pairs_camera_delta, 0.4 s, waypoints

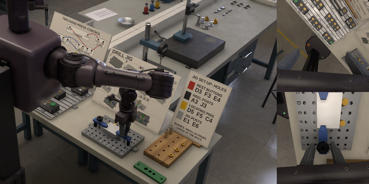R -61 176 1828, -8 82 56, 52 -45 73, 36. L -478 -317 1841, -8 82 57, 99 -1 16, 110. Base. Camera 1274, 8 -82 -57

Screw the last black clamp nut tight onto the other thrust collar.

R: position x=+0 y=+0 z=+0 rotation rx=+1.4 ry=-13.7 rz=-9.4 grip=-18 | L: position x=+0 y=+0 z=+0 rotation rx=-0.2 ry=+0.4 rz=+0.6 | base forward=+0 left=+0 turn_left=+0.0
